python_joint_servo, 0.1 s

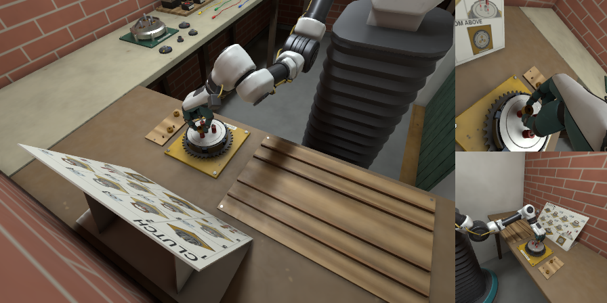R joints 34 5 73 -31 -93 66, 552 -367 88, 1 0 -100, 29 -96 0, 6, tips 15 33 123, 17 62 125, 7 45 62, -10 42 56, -22 41 51. Torso joints 424. Base. Camera 917 -18 558, -53 -38 -76, -52 85 -6
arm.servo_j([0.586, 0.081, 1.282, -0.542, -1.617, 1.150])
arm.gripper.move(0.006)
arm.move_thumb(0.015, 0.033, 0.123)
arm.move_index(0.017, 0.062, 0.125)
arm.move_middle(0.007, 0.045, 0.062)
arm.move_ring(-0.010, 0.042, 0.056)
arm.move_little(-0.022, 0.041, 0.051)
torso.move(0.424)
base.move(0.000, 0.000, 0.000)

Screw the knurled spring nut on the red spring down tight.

arm.servo_j([0.613, 0.070, 1.233, -0.573, -1.647, 1.215])
arm.gripper.move(0.000)
arm.move_thumb(0.016, 0.041, 0.121)
arm.move_index(0.018, 0.053, 0.122)
arm.move_middle(0.007, 0.045, 0.063)
arm.move_little(-0.021, 0.041, 0.051)
